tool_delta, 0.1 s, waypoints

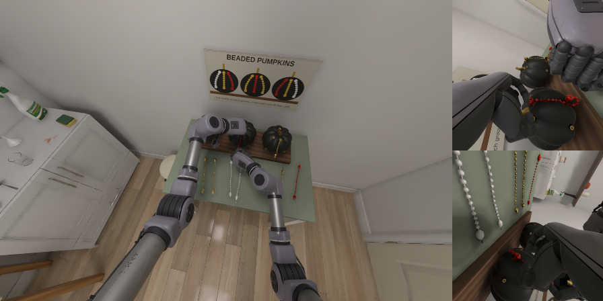R 82 664 375, 19 41 89, -98 8 17, 11, tips 16 29 108, 22 64 110, 5 44 74, -11 40 66, -27 38 59. L 62 604 456, 12 85 52, -99 13 0, 9, tips 15 -28 108, 22 -62 107, 5 -43 74, -11 -40 66, -27 -38 59. Base. Head 0 60. Camera 1592, 0 87 50, 100 0 0

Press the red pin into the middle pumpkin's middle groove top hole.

R500500500500499500501t500500500i500500501m500500500r500500500l500500500 L502501510499500500503t500500500i501492506m500500500r500500500l500500500 B500500500 E498501
